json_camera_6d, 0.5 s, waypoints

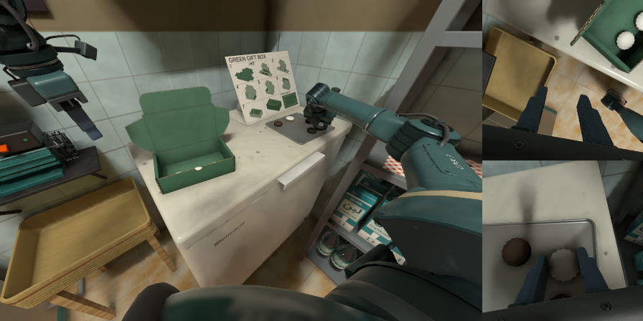R 354 -159 720, 45 30 84, 72 44 -55, 38. L -337 -69 358, -1 68 73, 79 45 -40, 40. Base. Camera 351, 0 -78 -63
{"right": {"position": [0.354, -0.159, 0.720], "rotation": [0.531, -0.847, 0.020, 0.716, 0.436, -0.545], "gripper": 0.038}, "left": {"position": [-0.337, -0.069, 0.358], "rotation": [0.607, -0.577, 0.546, 0.794, 0.454, -0.404], "gripper": 0.040}, "base": [0.000, 0.000, 0.000]}

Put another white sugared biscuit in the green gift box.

{"right": {"position": [0.316, -0.189, 0.669], "rotation": [0.462, -0.883, 0.082, 0.799, 0.374, -0.471], "gripper": 0.035}, "left": {"position": [-0.338, -0.069, 0.358], "rotation": [0.607, -0.577, 0.546, 0.794, 0.454, -0.404], "gripper": 0.040}, "base": [0.000, 0.000, 0.000]}
